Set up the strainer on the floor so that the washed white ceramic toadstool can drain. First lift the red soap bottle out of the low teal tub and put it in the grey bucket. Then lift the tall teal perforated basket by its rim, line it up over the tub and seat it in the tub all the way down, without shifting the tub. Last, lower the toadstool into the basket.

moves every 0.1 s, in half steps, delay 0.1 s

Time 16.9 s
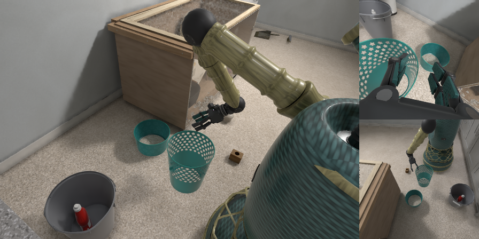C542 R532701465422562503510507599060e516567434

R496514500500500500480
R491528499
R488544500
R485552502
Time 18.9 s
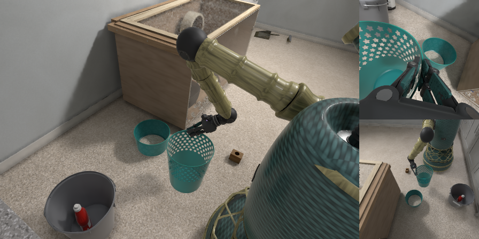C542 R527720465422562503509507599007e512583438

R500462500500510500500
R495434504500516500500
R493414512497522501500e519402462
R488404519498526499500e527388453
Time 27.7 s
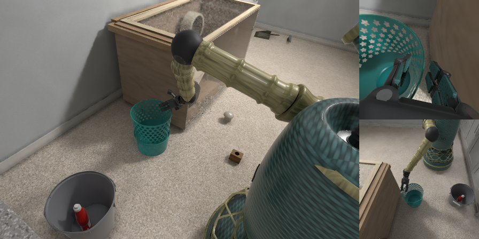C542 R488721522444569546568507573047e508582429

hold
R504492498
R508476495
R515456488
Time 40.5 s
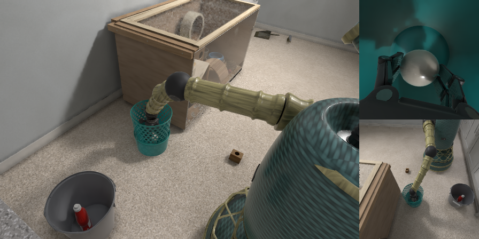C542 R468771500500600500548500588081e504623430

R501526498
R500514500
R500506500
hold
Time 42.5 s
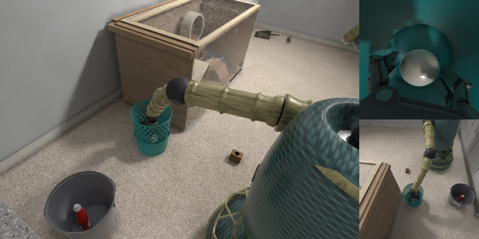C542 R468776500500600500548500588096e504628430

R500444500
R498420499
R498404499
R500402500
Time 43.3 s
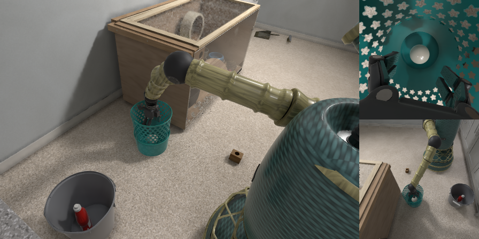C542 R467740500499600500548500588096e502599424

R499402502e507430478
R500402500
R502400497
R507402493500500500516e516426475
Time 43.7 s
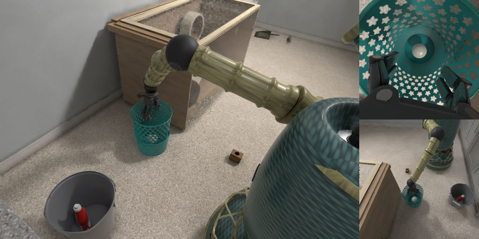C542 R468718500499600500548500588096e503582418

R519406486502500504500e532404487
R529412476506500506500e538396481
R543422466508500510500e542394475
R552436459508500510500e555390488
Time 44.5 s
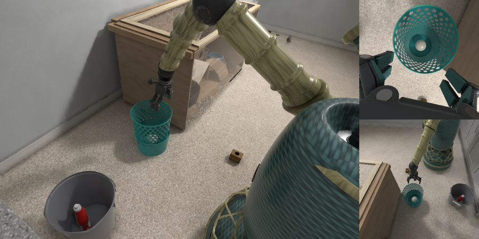C542 R483688488488599510548497588112e521541411

R508494491
R502498497500500500500
hold
hold
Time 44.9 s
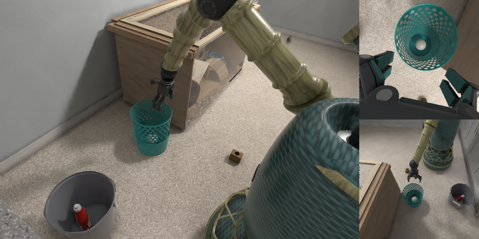C542 R485687486487598511548496588112e523538410

hold
hold
R500500500
hold
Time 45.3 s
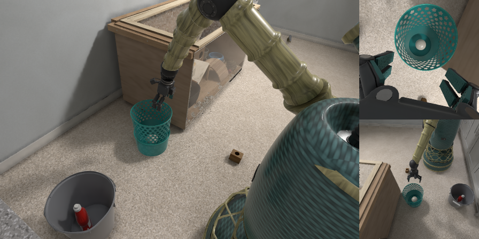C542 R485687486487598511548496588112e523538410

hold
hold
hold
hold
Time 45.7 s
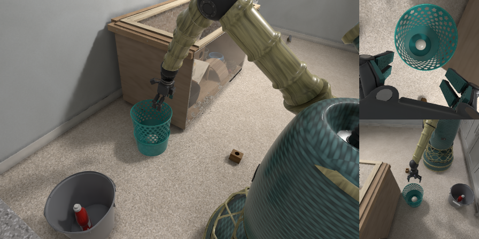C542 R485687486487598511548496588112e523538410

hold
hold
hold
hold
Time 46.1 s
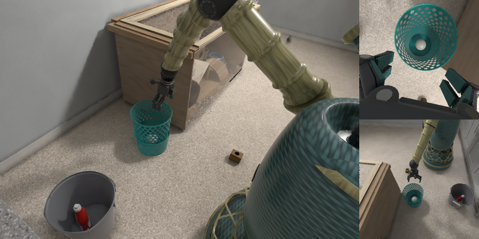C542 R485687486487598511548496588112e523538410

done
